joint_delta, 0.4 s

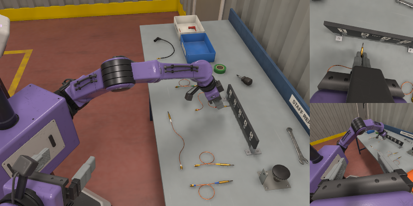R joints 114 53 104 98 139 85 -73, 387 -60 362, -26 90 -35, 96 28 2, 94. L joints 132 -6 -56 93 80 -49 -29, 537 579 59, 41 29 -87, 58 -82 0, 7. Torso joints 605. Camera 706 -239 819, -37 63 -69, 87 50 -1

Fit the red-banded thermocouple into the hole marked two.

L487507497477496501522493
